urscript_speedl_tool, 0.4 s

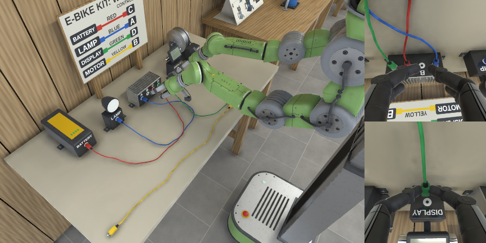R 20 800 1062, -51 79 35, -56 0 -83, 7, tips 19 -10 146, 18 12 146, -18 102 130, -18 -104 128. L -95 755 840, -63 69 36, -58 -10 -81, 10, tips 18 10 147, 18 -16 146, -18 -43 146, -18 43 146. Base. Camera 1713, 0 75 66, 100 0 0

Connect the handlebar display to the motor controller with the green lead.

speedl(in_tool([0.000, 0.005, 0.000, 0.00, 0.00, 0.00]), a=5) # right
rq_move(255) # right
set_thumb([0.000, 0.000, 0.000]) # right
set_index([0.000, 0.000, 0.000]) # right
set_middle([0.000, 0.000, 0.000]) # right
set_ring([0.000, 0.000, 0.000]) # right
speedl(in_tool([0.002, 0.010, -0.003, 0.00, 0.00, 0.00]), a=5) # left
rq_move(235) # left
set_thumb([0.000, 0.000, 0.000]) # left
set_index([0.000, 0.000, 0.000]) # left
set_middle([0.000, 0.036, 0.000]) # left
set_ring([0.000, -0.037, 0.000]) # left
set_base([0.000, 0.000, 0.000])
